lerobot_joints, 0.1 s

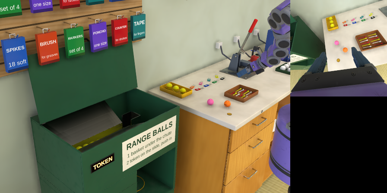R joints 18 9 -18 34 -45 -19 -136, 589 -11 1168, 69 29 -67, 37 -93 -2, 80. Torso joints 274. Base. Camera -944 1100 1850, 86 -29 -42, -31 -95 1
{"j1.pos": 17.6, "j2.pos": 9.1, "j3.pos": -18.4, "j4.pos": 33.7, "j5.pos": -44.8, "j6.pos": -18.6, "j7.pos": -135.7, "grip.pos": 85, "t1.pos": 273.6, "forward.pos": 0.0, "left.pos": 0.0, "turn_left.pos": 0.0}

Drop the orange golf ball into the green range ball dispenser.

{"j1.pos": 24.1, "j2.pos": 12.3, "j3.pos": -21.7, "j4.pos": 31.8, "j5.pos": -43.3, "j6.pos": -20.4, "j7.pos": -140.3, "grip.pos": 85, "t1.pos": 274.5, "forward.pos": 0.0, "left.pos": 0.0, "turn_left.pos": 0.0}
